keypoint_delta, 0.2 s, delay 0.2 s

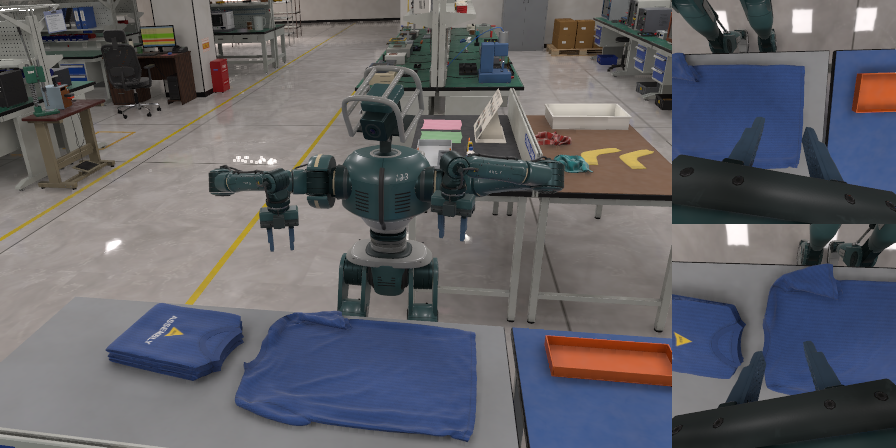R -194 754 1534, 0 100 0, 100 0 6, 48. L 293 694 1444, 3 100 6, 90 0 -43, 48. Base. Camera 1875, -2 41 91, 100 4 0

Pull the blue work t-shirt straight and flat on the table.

R500541515503500483496500517 L511552510492500483511499512
